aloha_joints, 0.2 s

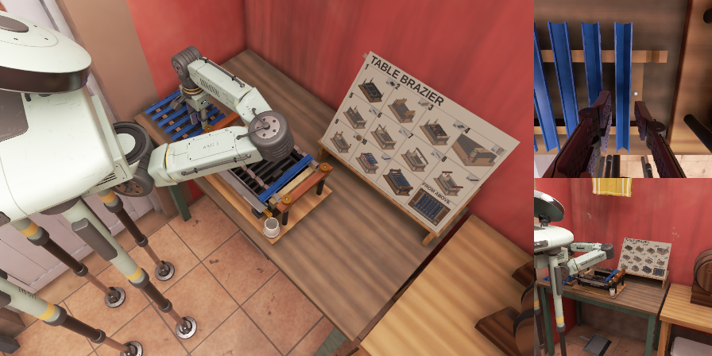R joints 29 105 -81 136 107 -86 92, 469 217 73, 0 0 -100, 27 -96 0, 29. Torso joints 619. Base. Camera 281 -621 1022, 25 48 -84, 89 -46 0
[0.501, 1.828, -1.409, 2.373, 1.864, -1.497, 1.608, 0.24, 0.619, 0.000, 0.000, 0.000]

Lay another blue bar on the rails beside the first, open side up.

[0.495, 1.810, -1.450, 2.379, 1.822, -1.480, 1.612, 0.24, 0.619, 0.000, 0.000, 0.000]
